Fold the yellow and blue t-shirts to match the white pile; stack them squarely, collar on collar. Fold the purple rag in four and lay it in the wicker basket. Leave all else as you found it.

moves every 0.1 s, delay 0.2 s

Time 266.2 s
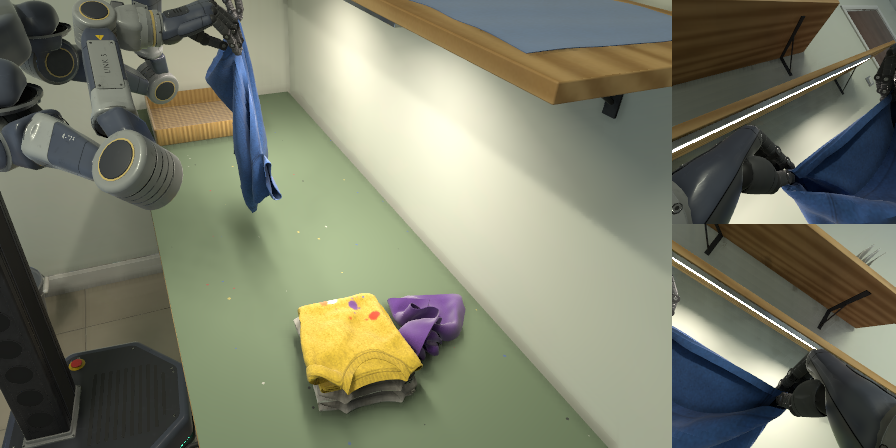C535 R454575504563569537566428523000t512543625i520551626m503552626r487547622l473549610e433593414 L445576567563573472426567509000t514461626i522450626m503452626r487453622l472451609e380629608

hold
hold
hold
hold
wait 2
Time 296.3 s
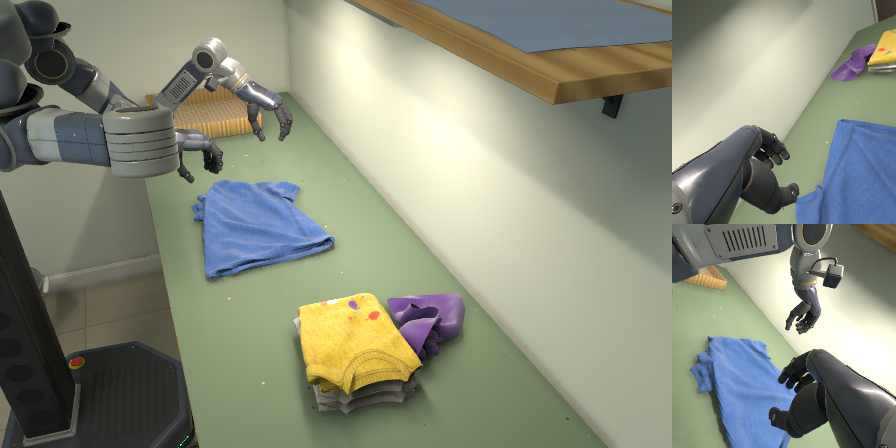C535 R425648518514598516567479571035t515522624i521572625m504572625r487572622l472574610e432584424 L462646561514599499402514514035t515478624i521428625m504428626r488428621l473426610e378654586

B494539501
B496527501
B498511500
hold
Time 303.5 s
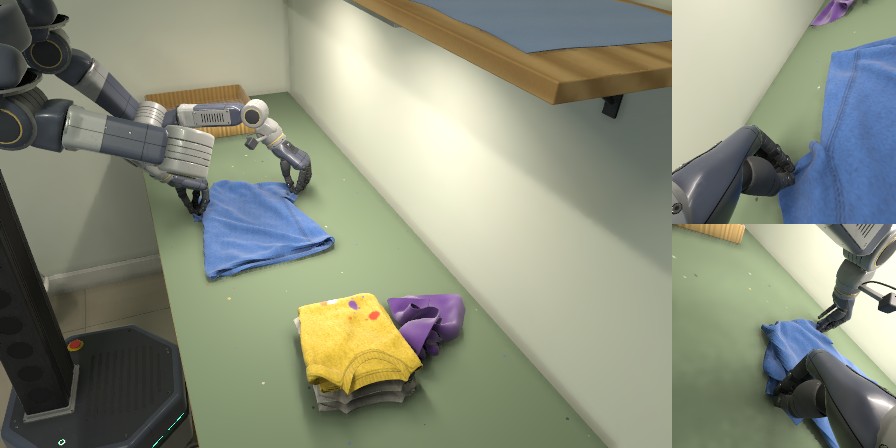C535 R410695552500600500582500558000t514540626i521551626m504548626r487547622l472549609e432617477 L476695577500600500403500526000t514463626i521450625m504450627r488451622l472450609e375654595

Lr500501500
hold
hold
hold
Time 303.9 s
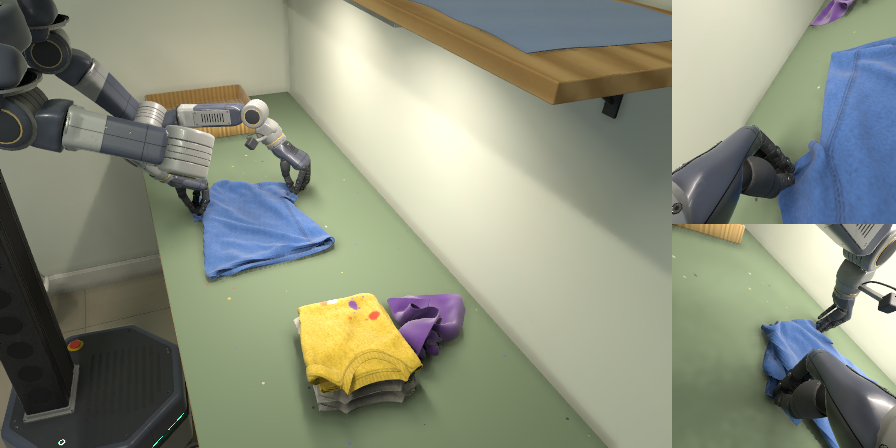C535 R410695552500600500582500558000t514543624i522550626m504548625r487547622l472549609e432617477 L476695577500600500403500526000t514463625i521451625m503451627r488453622l473451609e375654595

R497498500t502515494i498489496m500496498 L500498501500499500500t503480493i499509496m501506496
R496495500500498500500t502516494 L501495502500498499500t503479492
R495491500500496500500 L503491502500498497500
R494488500500496500500t503516494i500489496 L503488502499497497500t503480493m502507497
R493487500500496500500 L503486503499497497500
R493487500500496500500i499490496e502490501 L504486503499497497500
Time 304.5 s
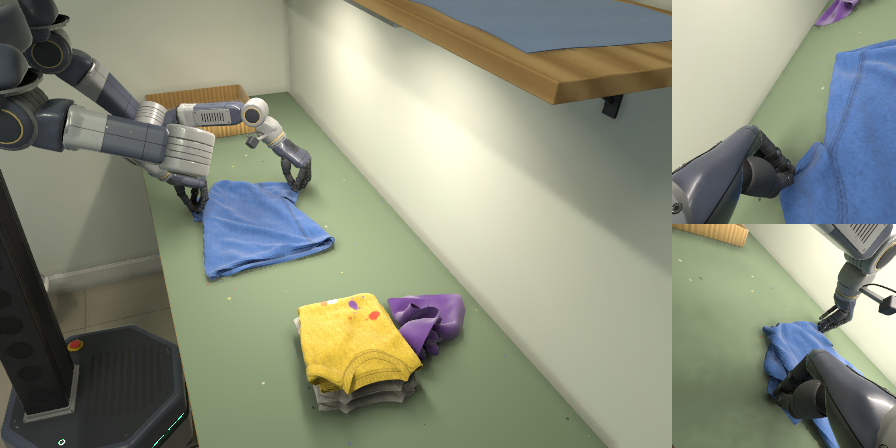C535 R408693552500600500579500561000t513543624i520549625m504548625r487547622l472549609e432615477 L477693578503600500403503523000t514461625i521454624m503451626r488453622l473451609e375654595

R495489500500496500500e502490500 L503489502500498497500
R496493500e501495499 L502493501500499498500
R498496500500499500500t502499500i499501500m500502500r500504500l500502500e501497499 L500496500
Ri500502500l500504500e500499500
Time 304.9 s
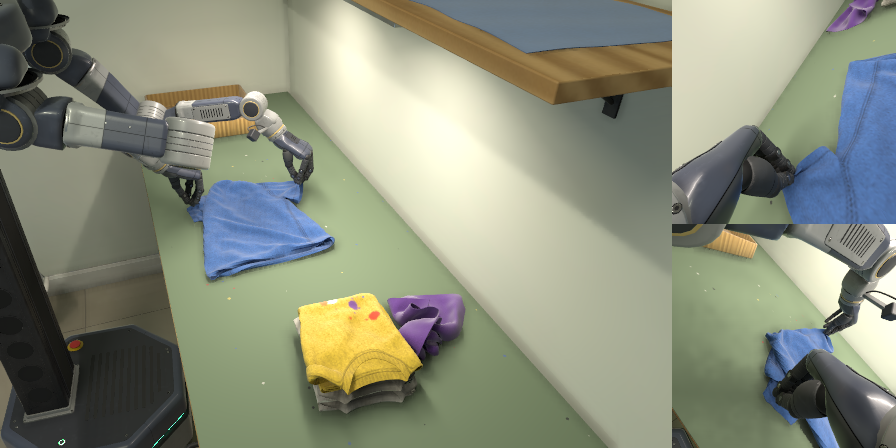C535 R406688552500600500576500565000t513544624i522548625m504549625r487547622l472549609e433612477 L479688580507600499402507520000t514461625i521454624m504450627r488453622l473451609e375654596

Rt502500500 L499499500
Rt502507498i500498499m500499499
hold
hold
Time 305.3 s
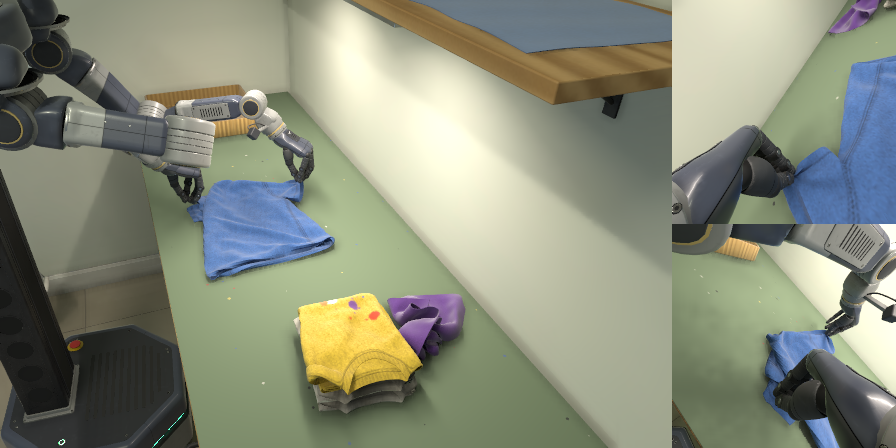C535 R406687552500600500575500566000t513542624i521548625m504550625r487551622l472553609e433612477 L479687580507600499402507519000t514461625i521454624m504450627r488453622l473451609e375654596

Rt503507498
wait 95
Ri499499499
hold
hold
Rt503508497i500498499
Rt503509497i500497499m501498499
hold
Rt503508498i500498499m500498499
hold
Rt503507498
Rt503505499i499500500m500499500
hold
hold
Rt503507498i500498499m501498499
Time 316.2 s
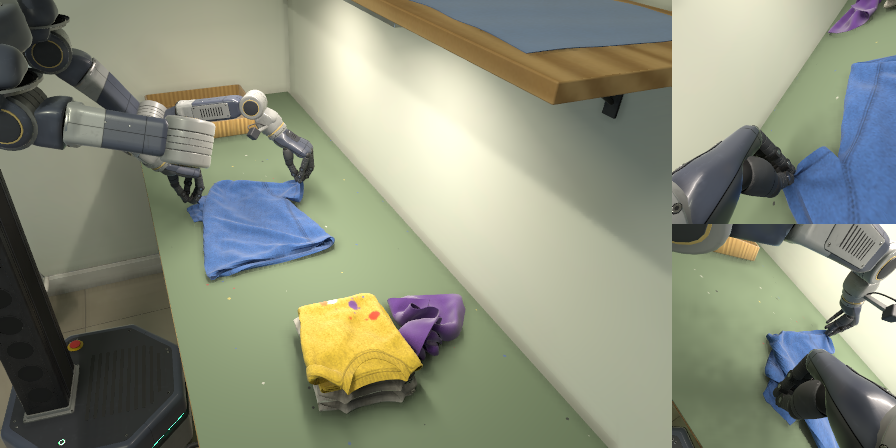C535 R406687552500600500575500566000t513542625i521549625m504551626r487551622l472553609e433612477 L479687580507600499402507520000t514461625i522454624m504450627r488453622l473451609e375654596

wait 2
Rt503504499i500499500
Ri499500500m500499499
hold
Rt503508497i499497499m500498499
Rt503509497i500496498
Rt503509497m500497499
Rt503510497i500495498
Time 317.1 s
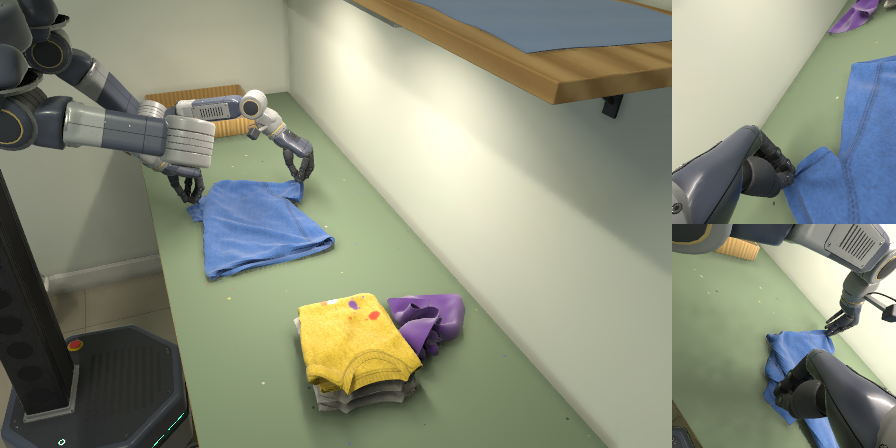C535 R406687552500600500575500566000t513543624i520550625m504551625r487551622l472553609e433612477 L479687580507600499402507520000t514461625i522454624m504450627r488453622l473451609e375654596

Rt503513495i499493497m500496498
Rt503512496
Rt503510496i499493497
Rt503511496
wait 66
R500499499501501499500
R502499498501502499500t503507497i499497499m500500499r500503500l500503500
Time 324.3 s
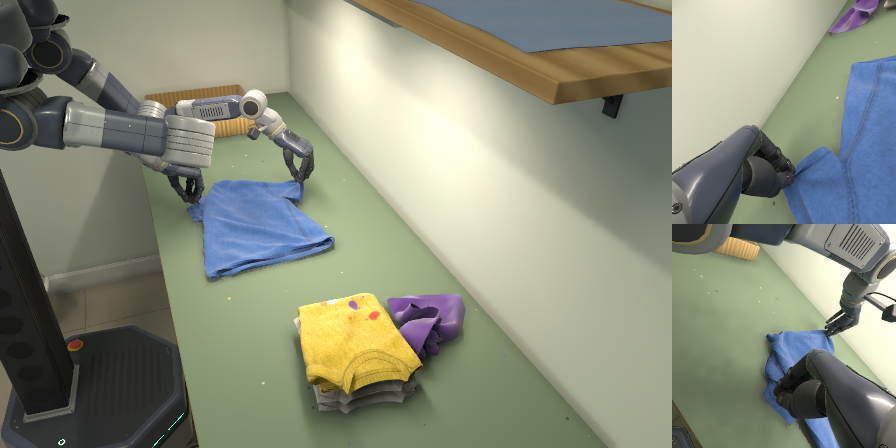C535 R406687552500600500575500566000t513544624i521550625m504551625r487551622l472553609e433612477 L479687580507600499402507520000t514461625i522454624m504450627r488453622l473451609e375654596

R503499498501503499500t503493500i500509501m500509500r500508500l499509501
R504499498501504499500t502480501i501519500m499522502r500519501l500517501
R503500498501504498500t502477501i500517500m500516500r500515500l500514500
R503500498501504498500i500514499m501512499
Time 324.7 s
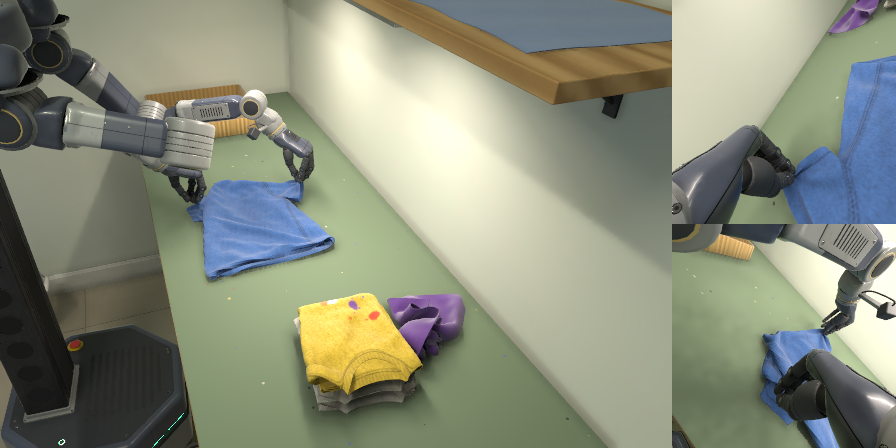C535 R407687552501600501578498562006t515538624i521558626m503560626r487560622l471562610e433613476 L479687580507600499402507520000t514461625i522454624m504450627r488453622l473451609e375654596

R502502498501505499500m501504499r500506499l501507499
R502504499500505500500t500498500i500503500
R501504500500504500500
R500503500500503500500
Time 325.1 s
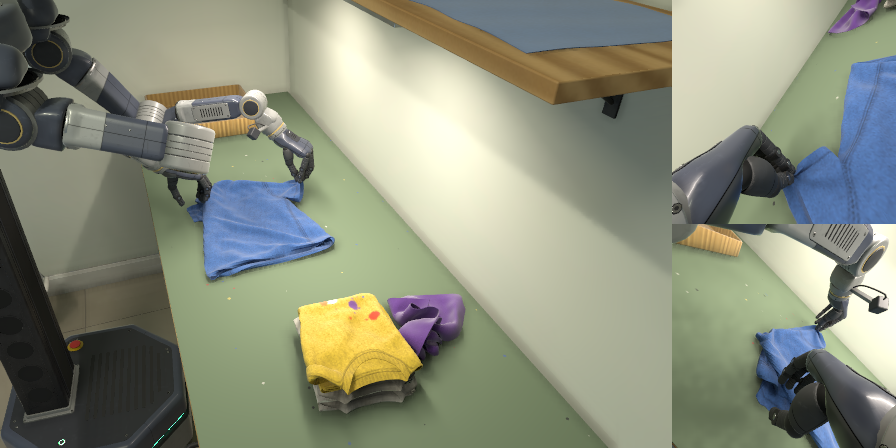C535 R409688551503600502582496557036t515521624i521572625m504572625r487572622l472574609e432615476 L479687580507600499402507520000t514461625i522454624m504450627r488453622l473451609e375654596

hold
hold
hold
R499502500e501497501
R499505500
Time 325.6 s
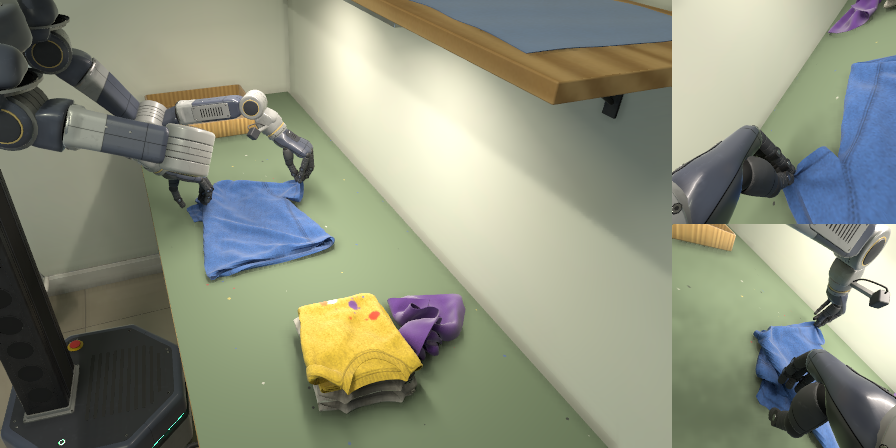C535 R409689551503600502584496554036t515521624i521572625m504572626r487573622l473575609e432616477 L479687580507600499402507520000t514461625i522454624m504450627r488453622l473451609e375654596

R499507499
R499509499 L499500499500499500500
R500510500
R499509500
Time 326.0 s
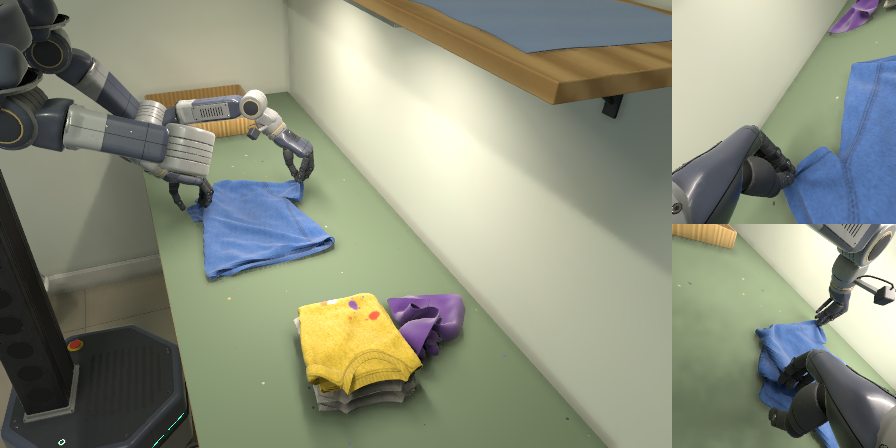C535 R409692551503600502584497554036t515521624i521572625m504572626r487573622l473575609e432617478 L479687580507600499402507519000t514461625i522454624m504450627r488453622l473451609e375653595

R499508499
R499506499
hold
R499503499i500501500
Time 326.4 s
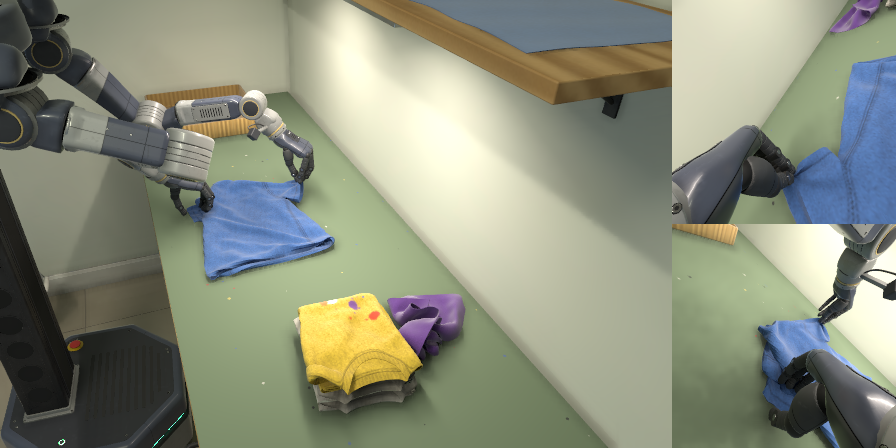C535 R409695551503600502584496554035t515521624i521572625m504572625r487572621l473575609e431619478 L479687579507600499402507519000t514461625i522454624m504450627r488453622l473451609e375653595

hold
Rm500501501r500501500
hold
Ri500502500
Rm500502501
hold
Rt500505500i500497501m500497501r500497500l500496500
Rm500496501r500496500l500495500
Rt500505500i500496500r500496500l500495500
Rt500505500i500493499m500495500r500496500l500495500
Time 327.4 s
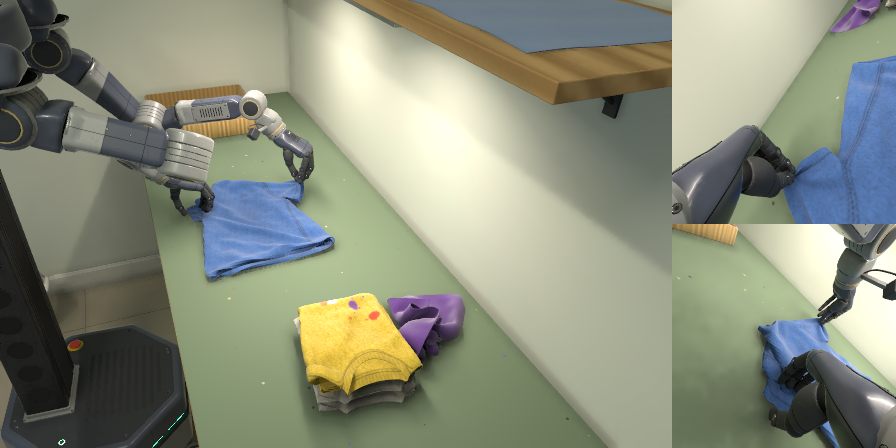C535 R409695551504600502584495554032t515524624i521571626m504571625r487571621l473573609e431619478 L479687579507600499402507519000t514461625i522454624m504450627r488453622l473451609e375653595

Rt500504500m500495500r500496500l500495500 L499499500
Rt500504500m500500501r500495500l500495500
Rt500504500i500495500m500501500r500495500l500495500
Rt500504500r500495500l500495500
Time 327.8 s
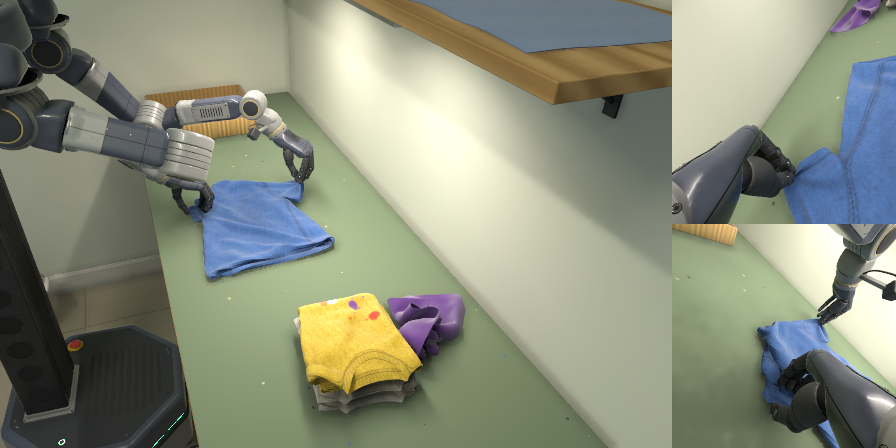C535 R410695552504600503584495554022t515529624i521565625m504568625r487567621l472566609e431619478 L479687580507600499402507519000t514461625i522454624m504450627r488453622l473451609e375653596

Rt500504500i500495500r500495500l500495500
Rt500504500i500498500m500501501r500495500l500495500
Rt500504500r500495500l500495500
Rt500505500i500498499r500495500l500495500
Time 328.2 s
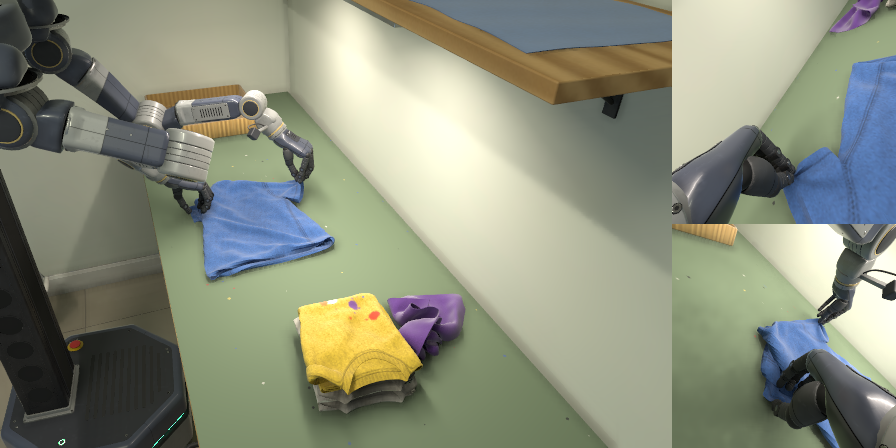C535 R410695552504600503584495554018t515534625i521564626m504568625r487560621l472560609e431619478 L479687580507600499402507519000t514461625i522454624m504450627r488453622l473451609e375653595

Rt500505500r500495500l500495500
Rt500505500r500495500l500495500
Rt499505500r500495500l500495500
Rt499506500i500498500r500495500l501496500
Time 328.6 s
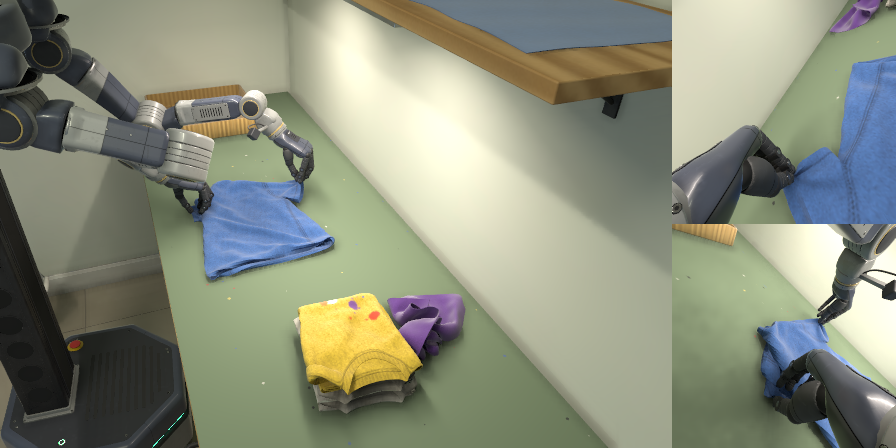C535 R409695552504600503584495554013t516539625i521565626m504569625r487554622l472554609e431619478 L479687580507600499402507519000t514461625i522454624m504450627r488453622l473451609e375653595

Rr500495500
Rr500499500l501500500
Rt501504498i500495499m500499500r500511500l500513500
Rt501509497i499491498m500496500r500510500l500511500
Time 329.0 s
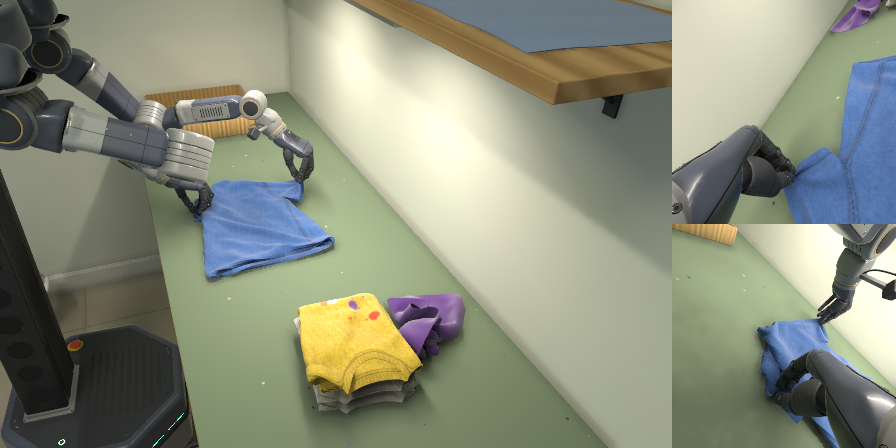C535 R409695552504600503584495554007t515545625i521565626m504569625r487548622l473549609e431619478 L479687580507600499402507519000t514461625i522454624m504450627r488453622l473451609e375653595

Rt501510496i499490497m500495499
hold
hold
hold
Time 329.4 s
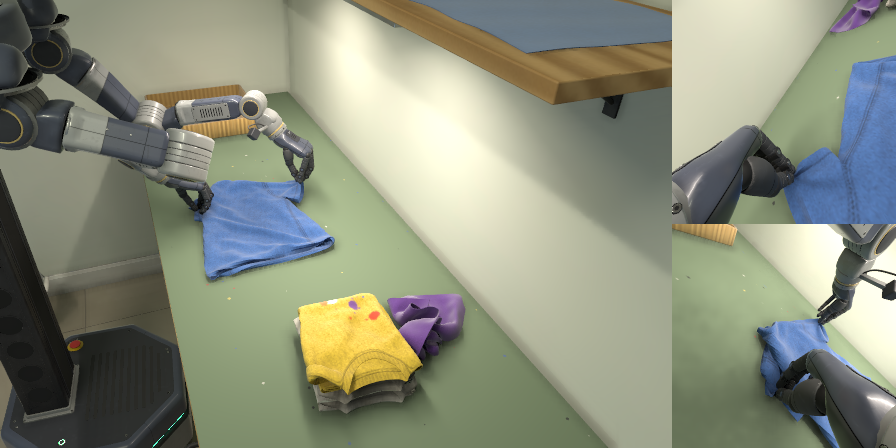C535 R409695552504600503584495554000t515552622i521561625m504566624r487558622l473560609e431619478 L479687580507600499402507519000t514461625i522454624m504450627r488453622l473451609e375653595

Ri500494499
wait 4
R497501499499499501500t502506497i500492497m500499500
R496499499499498501500t502507497m500498500
R494495499499496502500
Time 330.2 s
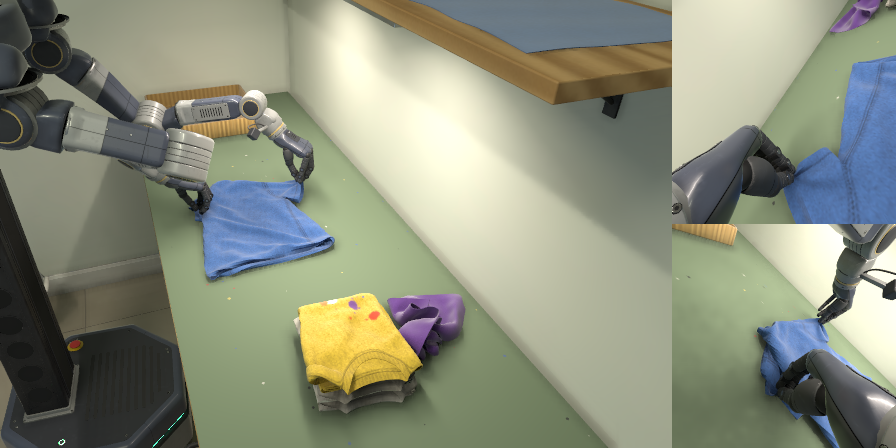C535 R409695551503600502584496555000t514553622i521561626m504564624r487558622l473560609e431619478 L479687580507600499402507519000t514461625i522454624m504450627r488453622l473451609e375653595

R494492500499495502500e503489500
R495490500499496501500
R495490500499496501500
R496492500499496501500
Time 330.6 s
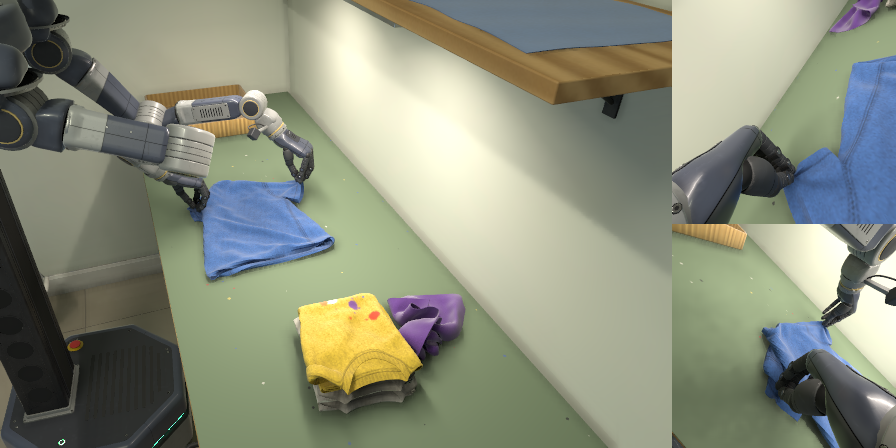C535 R407692551501600501580499560000t514553621i522560625m504563624r487558622l473560609e432616478 L479687580507600499402507519000t514460625i522454624m504450627r488453622l473451609e375654596

R497495500t501494503i499496500m500498501r500494500l500495500
R498497500500499500500
Rt501494502m500497501r500494500l500495500
Rt502494501i500494500m500496501l500496500
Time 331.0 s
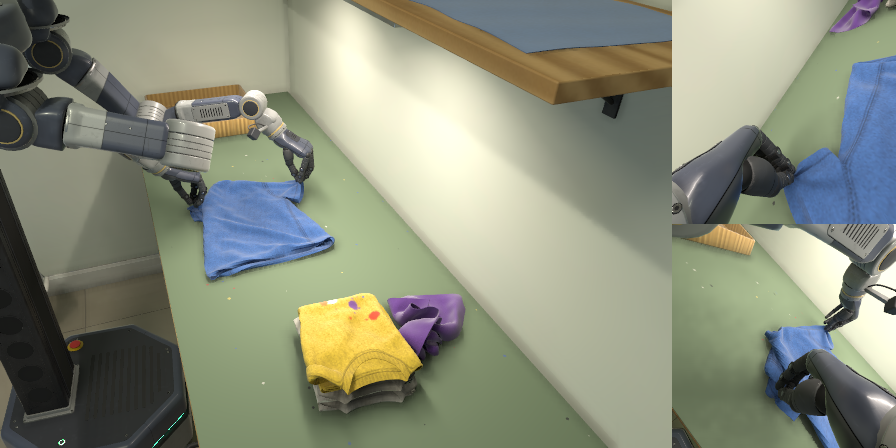C535 R406690551500600500578500563000t513549624i521558626m504562625r487554622l472557609e433614477 L479687580507600499402507519000t514460625i522454624m504450627r488453622l473451609e375654596

Rm500495500
Rt501497500i500494500m500495500
Rm500494500
Rm500495500
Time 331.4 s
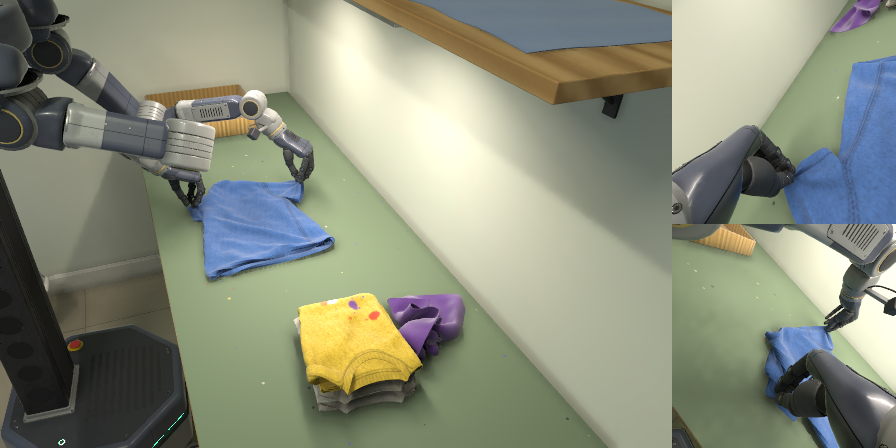C535 R406690552500600500578500563000t514543625i521554626m504557625r487551622l472553609e433614477 L479687580507600499402507519000t514460625i522454624m504450627r488453622l473451609e375654596

Rt501502500i500497499m500499500
Rt502507498i499495498m500500499
Rt502512496i499493497m500499498
Rt502515494i499491496m500497498
Rt503514494
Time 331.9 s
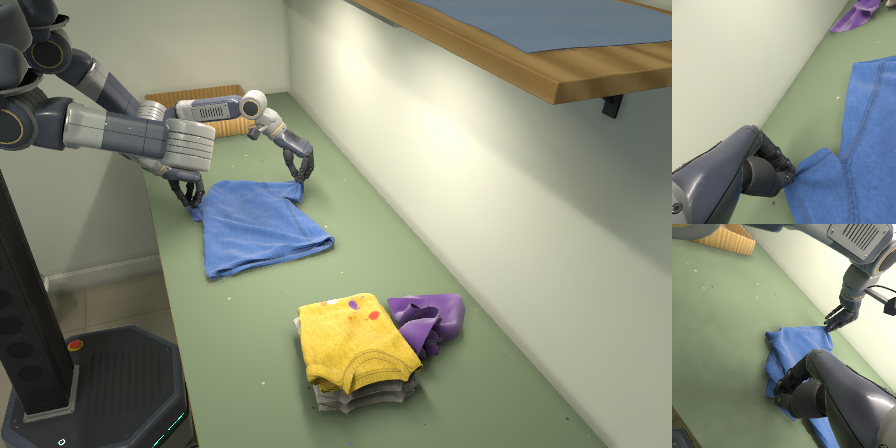C535 R406690551500600500578500563000t514543624i521552626m504554625r487551622l472553609e433614477 L479687580507600499402507519000t514460625i522454624m504450627r488453622l473451609e375654596

Rt503513495
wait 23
R500499500499501502500
R501498499498503503500t503508497i499495498m500500499r500502500l500503500
R502497499497505504500t502495500i500505500m500507500r500509500l500507500
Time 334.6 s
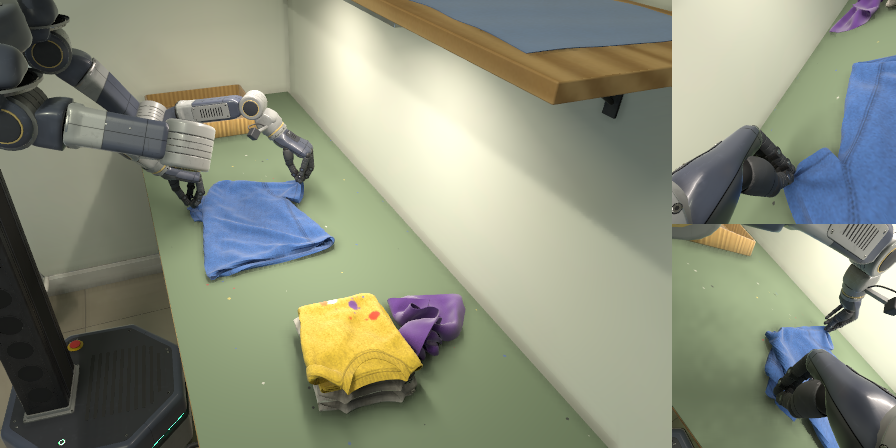C535 R406690552499600499578501563000t513546623i522552626m504553625r487551622l472553609e433614477 L479687580507600499402507519000t514460625i522454624m504450627r488453622l473451609e375654596

R503498499496505505500t502483501i499509499m500509500r500516501l500513500
R502501499496504505500t501480501i500514501m500513501r501511500l500514500
R501502500497503504500i500513500r500509499
R501503500498502503500i500508500l500506500
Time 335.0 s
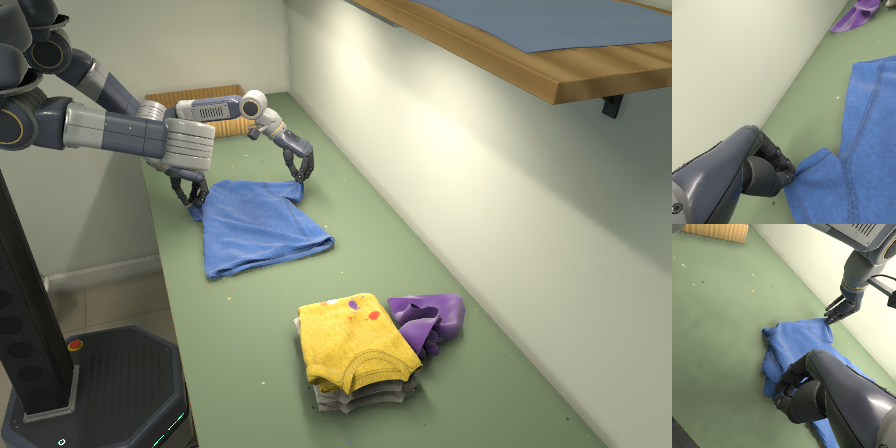C535 R407689551492599494582510557014t515533624i521560625m504563625r487564622l472565610e433613477 L479687580507600499402507519000t514460625i522454624m504450627r488453622l473451609e375654596

R500503500499502502500
Re500498502
hold
hold
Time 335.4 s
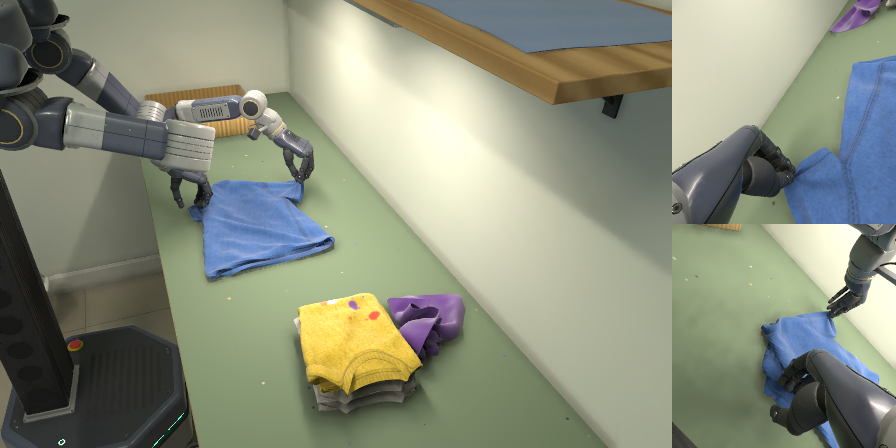C535 R407691551488599493583514554028t515525624i521568625m504568625r487568621l472571609e433613477 L479687580507600499402507519000t514460625i522454624m504450627r488453622l473451609e375654595

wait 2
R500499499
hold
R500500499
hold
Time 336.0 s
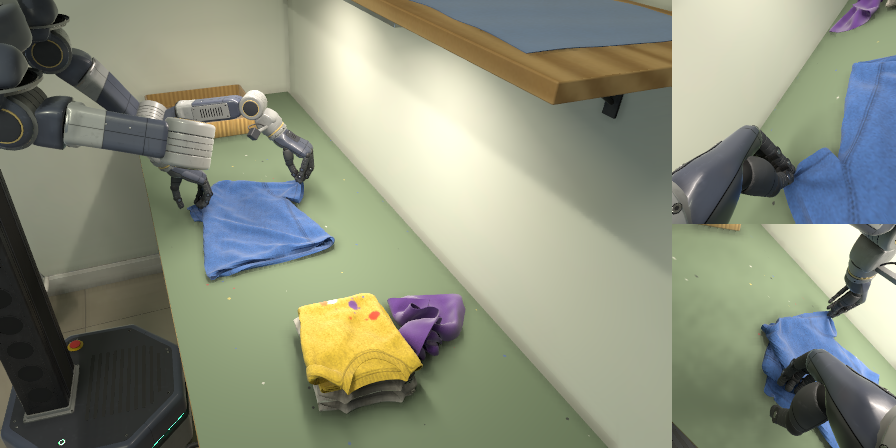C535 R407690551488599493583514554028t515525624i521568625m504568625r487568621l472571609e433613477 L479687580507600499402507519000t514460625i522454624m504450627r488453622l473451609e375653595

hold
hold
R499503500
R499507500
R499509499
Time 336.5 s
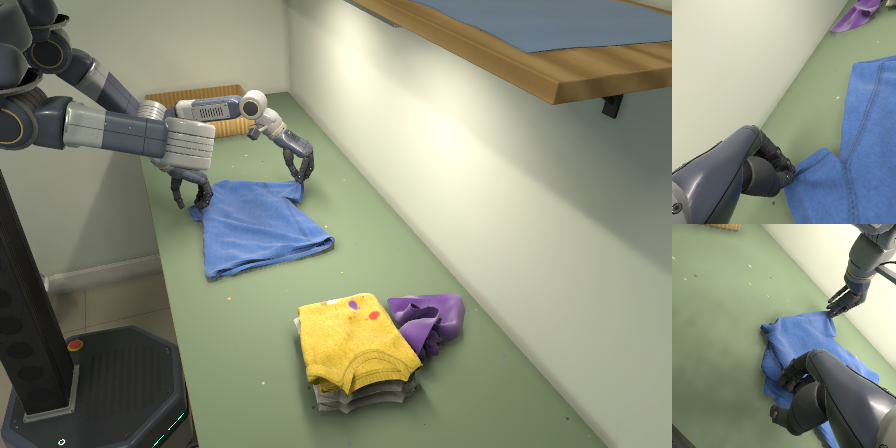C535 R408691551488599493583514554028t515525624i521568625m504568625r487568621l472571609e433613477 L479687580507600499402507519000t514460625i522454624m504450627r488453622l473451609e375653595

R499508499
R499504500
hold
hold
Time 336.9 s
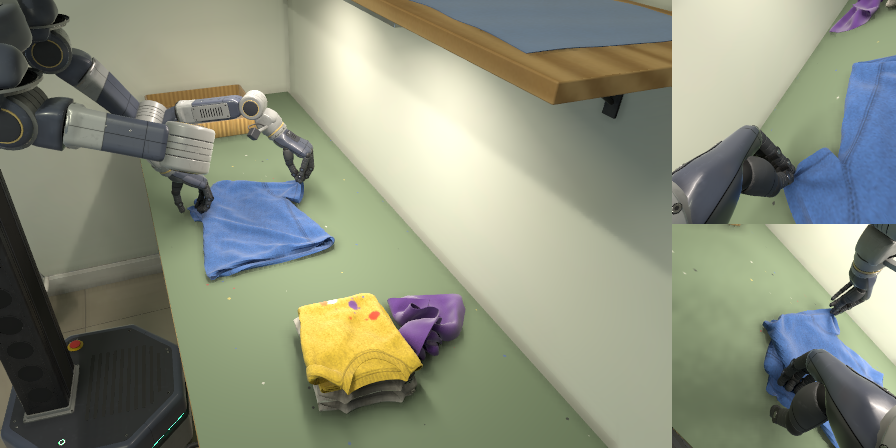C535 R408694551488599493583514554028t515525624i521568625m504568625r487568621l472571609e432615477 L479687580507600499402507519000t514460625i522454624m504450627r488453622l473451609e375653595

R496501499500499500500m500501500 L501499501500500499500
R493501498500498500500 L504499503500499498500
R490500498500497500500 L507499505500498497500
R487500498500497500500 L508499506500497497500
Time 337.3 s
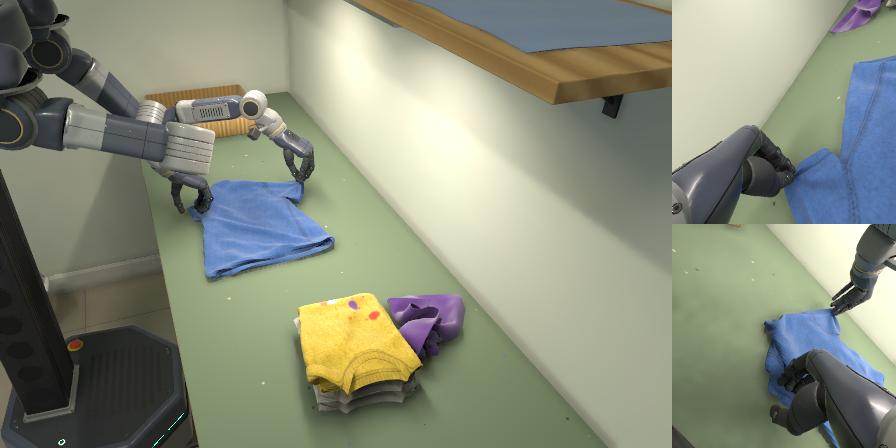C535 R407694551489599493582513555028t515525624i521568625m504569625r487568621l472571609e432616478 L480687580508600499402508518000t514460625i522454624m504450627r488453622l473451609e375653596

R486500497500497500500e500499505 L508499507499497496500
R486500497500496500500 L508500507499497496500
R486499498500496500500 L509499507500497496500
R486499498500496500500 L510498506500497496500
